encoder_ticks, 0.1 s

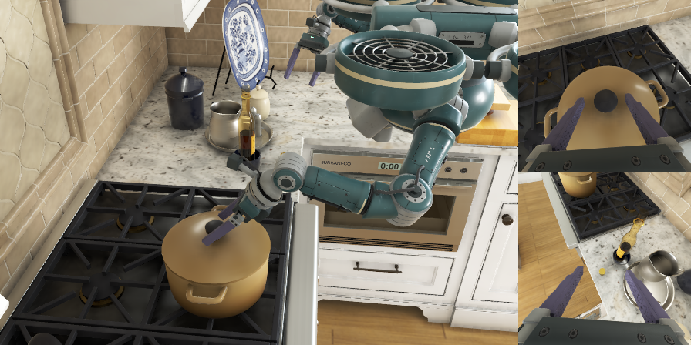R joints 3 71 18 106 -74 87 -44, 326 -289 1184, 32 56 -77, 87 -50 0, 80. L joints 32 62 -17 87 -110 64 -7, 470 378 1131, 65 -14 -74, -21 -98 0, 77. Torso joints 718. Camera 294 1213 1834, 9 -83 -55, -99 -11 0
2085,2860,2253,3254,1205,3036,1549,80,2415,2756,1856,3038,797,2779,1965,77,718

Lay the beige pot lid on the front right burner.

2085,2860,2253,3253,1205,3036,1548,80,2425,2736,1844,3017,783,2770,1956,60,718
